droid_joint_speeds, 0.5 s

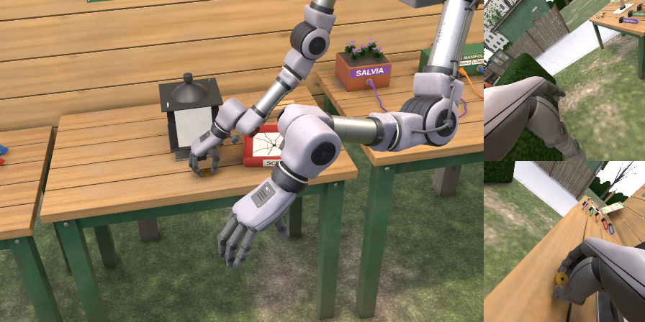R joints 15 -1 32 -35 -12 43, 493 -271 18, 0 0 -100, 98 -19 0, 23, tips 15 25 124, 22 63 126, 5 62 126, -11 40 66, -27 37 59. L joints 22 23 87 23 -73 -1, 592 424 346, 0 0 -100, -100 0 0, 96, tips 15 12 123, 26 -105 124, 5 -106 125, -16 -106 122, -40 -102 103. Torso joints 683. Base. Camera 846 1102 1026, -27 -78 -57, -93 36 -4

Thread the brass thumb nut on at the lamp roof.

[0.00, 0.00, 0.00, 0.00, 0.00, 0.00, 0.94, 0.001, 0.024, -0.007, -0.001, -0.007, -0.005, 0.000, -0.005, -0.005, 0.000, 0.000, -0.005, 0.001, 0.001, -0.005, 0.00, 0.00, 0.00, 0.00, 0.00, 0.00, 0.00, 0.000, 0.000, 0.000, 0.000, 0.000, 0.000, 0.000, 0.000, 0.000, 0.000, 0.000, 0.000, 0.000, 0.000, 0.000, 0.000, 0.000, 0.000, 0.000]
